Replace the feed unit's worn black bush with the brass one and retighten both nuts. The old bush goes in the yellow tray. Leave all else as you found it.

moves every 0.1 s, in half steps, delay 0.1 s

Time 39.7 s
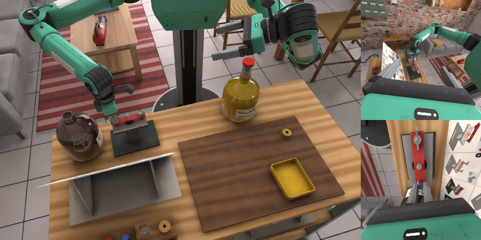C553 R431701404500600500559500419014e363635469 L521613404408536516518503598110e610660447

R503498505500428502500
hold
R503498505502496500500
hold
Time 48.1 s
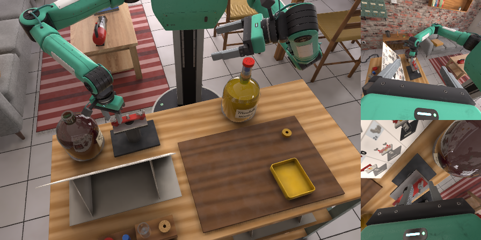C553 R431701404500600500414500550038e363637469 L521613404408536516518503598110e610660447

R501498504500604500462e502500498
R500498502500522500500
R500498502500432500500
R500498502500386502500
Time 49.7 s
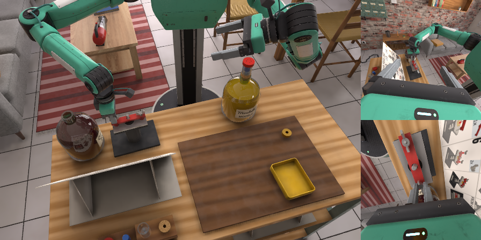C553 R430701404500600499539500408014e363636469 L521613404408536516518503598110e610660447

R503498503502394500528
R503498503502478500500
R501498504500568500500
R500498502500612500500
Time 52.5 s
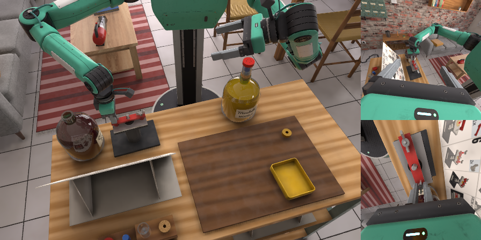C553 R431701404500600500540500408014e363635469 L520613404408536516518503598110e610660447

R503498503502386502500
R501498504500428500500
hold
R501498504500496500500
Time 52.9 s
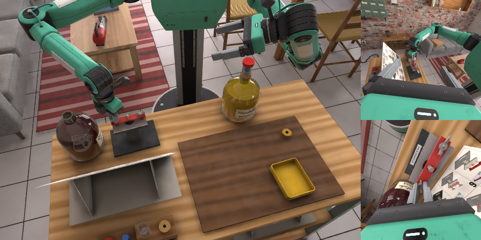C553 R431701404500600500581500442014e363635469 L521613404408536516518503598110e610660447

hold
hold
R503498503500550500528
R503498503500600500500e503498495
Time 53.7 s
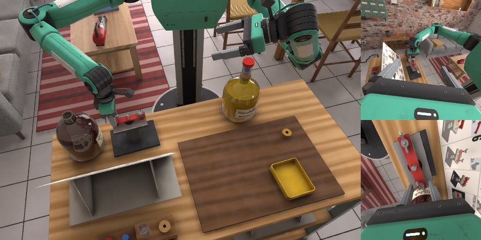C553 R431701404500600500492500400042e363636469 L521613404408536516518503598110e610660447

R502498502498620500500
R500498502498620498500
R500498502500622498500
R500498502500622500500e503498495
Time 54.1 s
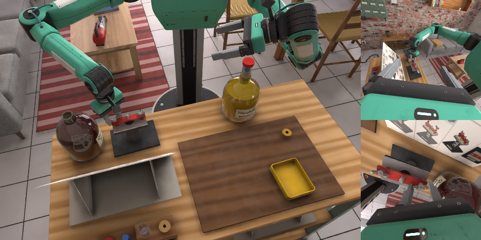C553 R431701404500600500417500444042e363636469 L521613404408536516518503598110e610660447

R500498502500620500500
R503496503498622500500
R501498504498622500500
R500498502500622500496
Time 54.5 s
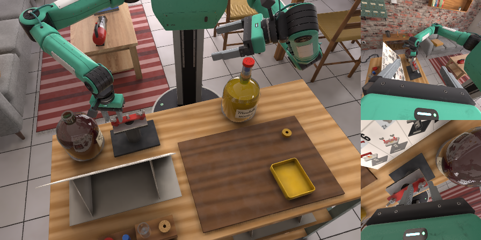C553 R431701404500600500405500530042e363636469 L521613404408536516518503598110e610660447

R500498502500622500500e506500492
R502498502498604500462
R502498502498520500500
R500498502500432500500
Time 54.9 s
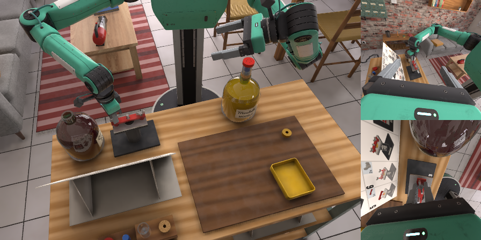C553 R431701404500600500438500578014e363637469 L521613404408536516518503598110e610660447

R500498502502388500500
R500498502500380500500e503494495
R500498502500378502500
R500498502500378502500
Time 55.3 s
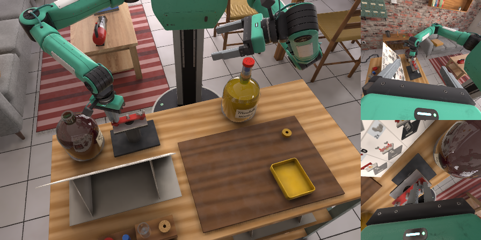C553 R431701404500600500400500505014e363636469 L521613404408536516518503598110e610660446

R500498502500378500500
R500498502500378500500
R500498502500378502500e503492495
R500498502500378502500
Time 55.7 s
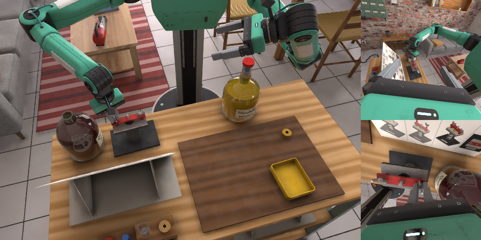C553 R431701404500600500435500424014e363635469 L521613404408536516518503598110e610660446

R500498502500380502500
R501498504500378502500
R501498504500378502500
R501498504502378502500e503494495
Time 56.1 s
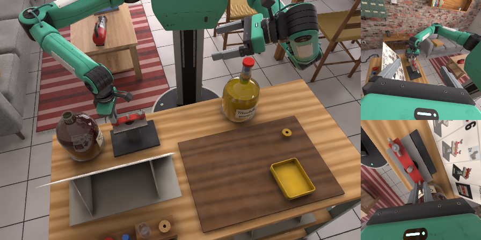C553 R431701404500600500518500402014e363635469 L521613404408536516518503598110e610660446

R501498504502380502500
R501498504502394502528
R501498504500478500500
R502498502500568500500
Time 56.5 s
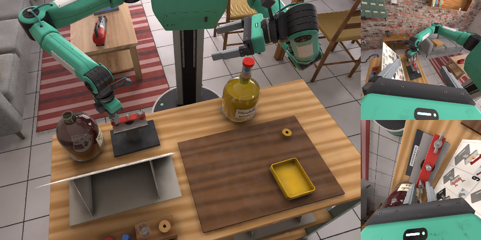C553 R431701404500600500571500429042e363635469 L521613404408536516518503598110e610660447

R502498502500612500500e503500495
R502498502500620500500
R500496502498622500500
R500498502498622500500
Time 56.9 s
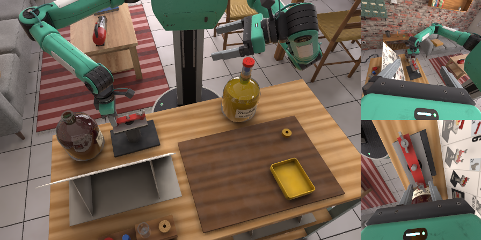C553 R431701404500600500492500400042e363635469 L521613404408536516518503598110e610660446

R500498502498620498500e505500495
R500498502500622498500
R501498504500622498500
R501500504500620500500
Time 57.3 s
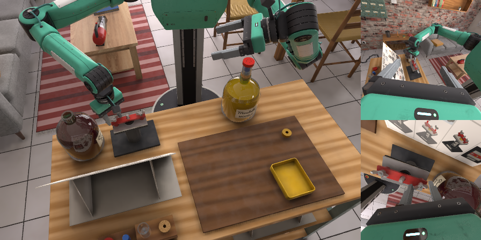C553 R431701404501600500417501444042e363636469 L521613404408536516518503598110e610660447

R502498502498622500500e503498495
R502498502498622500496
R500496502500622500500
R500496502500606500462
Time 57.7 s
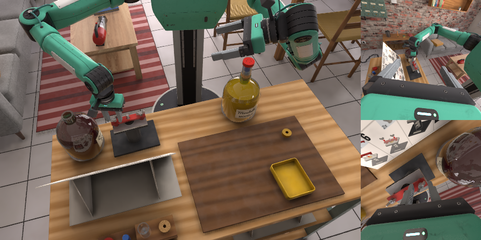C553 R431701404500600500405500530038e363636469 L521613404408536516518503598110e610660446

R500498502500520500500
R502498502500432500500
R500498502500388500500e502494498
R500498502500378500500
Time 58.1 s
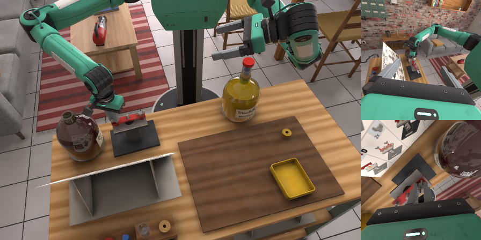C553 R431700404500600500400500505014e363636469 L521613404408536516518503598110e610660447

R500498502500378502500
R500498502500378502500
R500498502500378502500e503496495
R500498502500378500500
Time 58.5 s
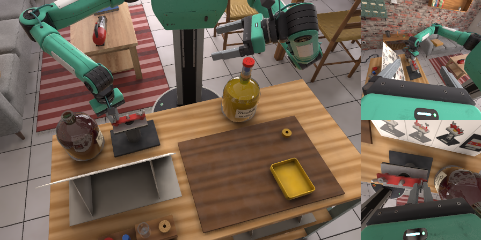C553 R431700404500600500434500425014e363636469 L521613404408536516518503598110e610660447

R501498504500378502500
R501498504500378502500
R501496504502378502500e503494495
R501496504502378500500
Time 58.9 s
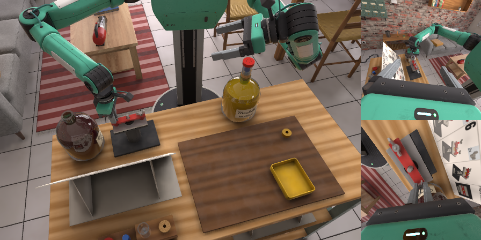C553 R431700404500600500518500402014e363635469 L521613404408536516518503598110e610660447

R501494504502380502500
R501492504500388502500
R503492503500428500500
R500496502500474500500
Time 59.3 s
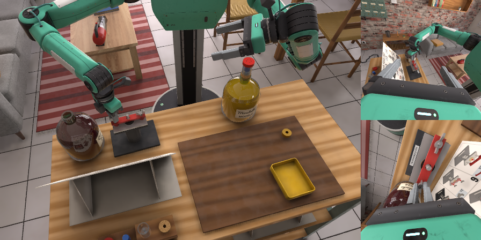C553 R431700404500600500580500440014e363635469 L521613404408536516518503598110e610660447

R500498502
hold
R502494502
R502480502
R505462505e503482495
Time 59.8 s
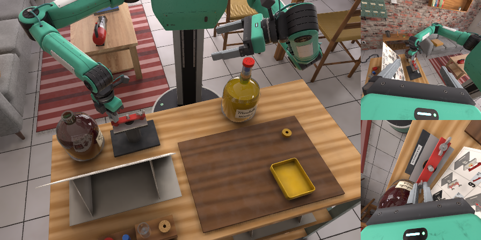C553 R431699404500600500581500442014e363634469 L521613404408536516518503598110e610660447

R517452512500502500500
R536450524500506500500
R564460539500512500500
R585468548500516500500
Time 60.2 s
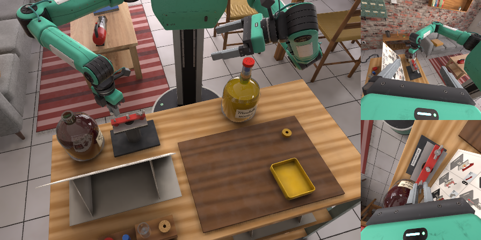C553 R436690408500600500579500439015e365631467 L521613404408536516518503598110e610660447

R594482554500518500500
R595494558502518500500e541494456
R591514557502520500500e541502456
R586534552500520498500e544510457
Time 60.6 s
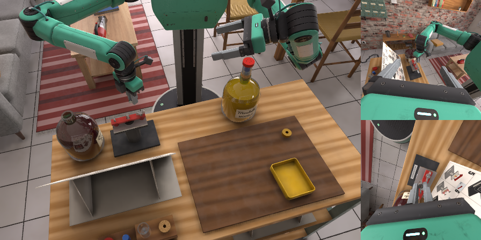C553 R455687419499600500571501429014e372630459 L521613404408536516518503598110e610660447

R569562542500520498500e541530462 Le498504498
R548584532500520500500e533548472
R534598525500518500500e530550477
R527602520500518498500
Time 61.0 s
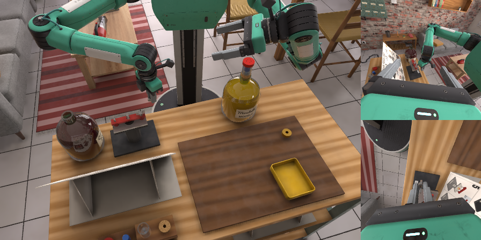C553 R468702427499600501559501419014e380637452 L521612404408536516518503598110e610660447

R527604518500518498500
R526600515498516500500
R522598515498514500500
R518590514498514498500
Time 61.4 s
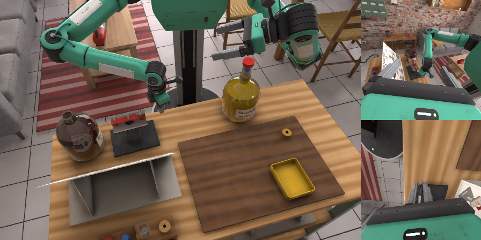C553 R474724431499600500548501413014e386650449 L521613404408536516518503598110e610660446

R510572510
R503550505500502500500
R500532502
R498520502
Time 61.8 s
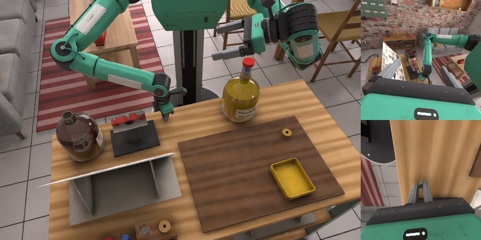C553 R476738432500600500544500410014e388657450 L521613404408536516518503598110e610660446

hold
R498508502
hold
hold
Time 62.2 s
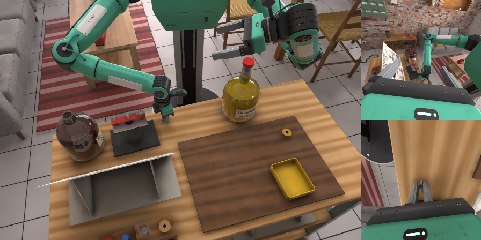C553 R476739432500600500544500410014e388657450 L521613404408536516518503598110e610660446

R498504502
R498502502500500500510
R500500502500500500503
R500498502500500500510
R500494502
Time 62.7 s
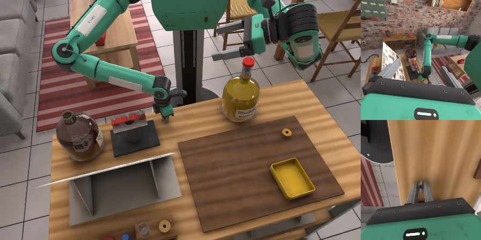C553 R476740432500600501544500410029e388658450 L521613404408536516518503598110e610660446

hold
hold
R500494502
R500476502
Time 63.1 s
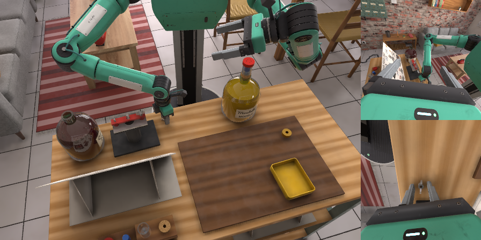C553 R476739432500600500544500410034e388657450 L521613404408536516518503598110e610660446

R500454502498506500500e495474497
R498442500500526500500e491468498
R498436498500550500500e490474500
R495440497500566500500
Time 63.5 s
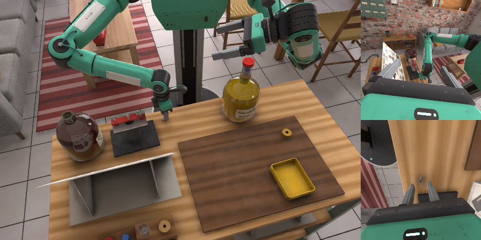C553 R475728432500600500526500403034e386652450 L521613404408536516518503598110e610660447

R495442497500574500503
R495444497500578500500
R495444497500578500500
R495444497500578498500
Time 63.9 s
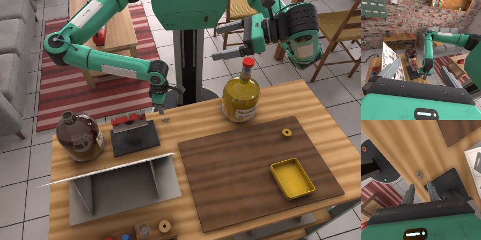C553 R474716430500600500470500405034e384649451 L521613404408536516518503598110e610660447

R497444497498578498500
R495444497498578500500e496480499
R495444497500578500500e501474496
R495448495500576500500
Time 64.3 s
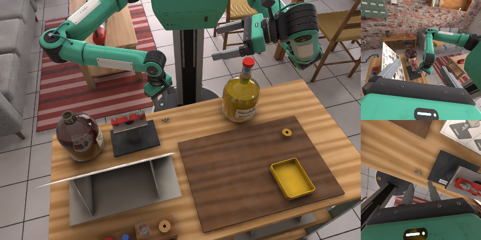C553 R473704429500600500423500436037e382645451 L521613404408536516518503598110e610660447

R492452494500578500500
R490458490500578500500
R485462489500578500503
R482468486500578500500
